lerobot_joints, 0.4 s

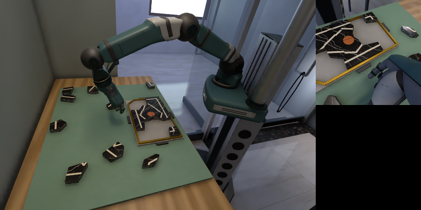R joints -36 56 57 84 -105, 540 306 89, 27 -52 -81, -76 40 -51, 50, tips 15 3 125, 15 91 126, 6 43 74. Torso joints 629. Base. Camera 261 866 515, 13 -82 -56, -97 -23 11
{"j1.pos": -36.2, "j2.pos": 56.4, "j3.pos": 57.2, "j4.pos": 83.7, "j5.pos": -104.6, "grip.pos": 52, "thumb_x.pos": 15.0, "thumb_y.pos": 2.7, "thumb_z.pos": 124.7, "index_x.pos": 15.2, "index_y.pos": 91.1, "index_z.pos": 125.6, "middle_x.pos": 6.3, "middle_y.pos": 43.5, "middle_z.pos": 74.2, "t1.pos": 629.2, "forward.pos": 0.0, "left.pos": 0.0, "turn_left.pos": 0.0}

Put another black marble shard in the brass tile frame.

{"j1.pos": -35.8, "j2.pos": 59.8, "j3.pos": 48.9, "j4.pos": 69.3, "j5.pos": -80.4, "grip.pos": 51, "thumb_x.pos": 14.9, "thumb_y.pos": 2.9, "thumb_z.pos": 124.7, "index_x.pos": 15.2, "index_y.pos": 91.3, "index_z.pos": 125.6, "middle_x.pos": 6.3, "middle_y.pos": 43.5, "middle_z.pos": 73.6, "t1.pos": 629.1, "forward.pos": 0.0, "left.pos": 0.0, "turn_left.pos": 0.0}
